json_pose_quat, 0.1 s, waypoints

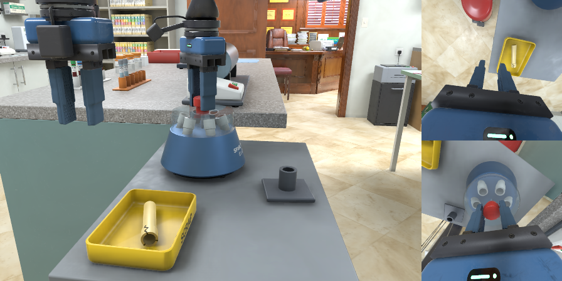R 609 44 138, 0 -1 -100, 79 -61 1, 35. L 678 295 164, 0 0 -100, -97 -23 0, 31. Base. Camera 345 634 271, 37 -88 -31, -92 -38 0
{"right": {"position": [0.609, 0.044, 0.138], "rotation": [0.004, 0.897, 0.443, 0.000], "gripper": 0.035}, "left": {"position": [0.678, 0.295, 0.164], "rotation": [0.003, -0.784, 0.621, 0.000], "gripper": 0.031}, "base": [0.000, 0.000, 0.000]}

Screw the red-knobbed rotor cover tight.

{"right": {"position": [0.609, 0.044, 0.136], "rotation": [0.005, 0.900, 0.436, -0.001], "gripper": 0.025}, "left": {"position": [0.678, 0.295, 0.163]}}
